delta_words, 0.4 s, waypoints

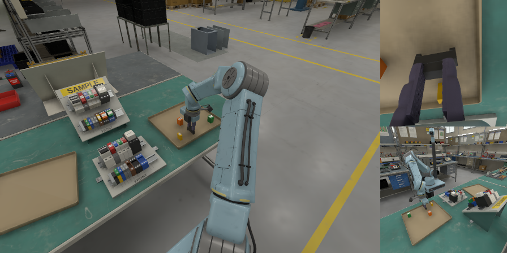R 13 606 686, 0 100 0, 64 0 -77, 21. Base. Camera 653, 0 66 75, 100 0 0

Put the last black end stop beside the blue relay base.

R left 41 up 38 near 43 tipaway 0 close 10 B500500500
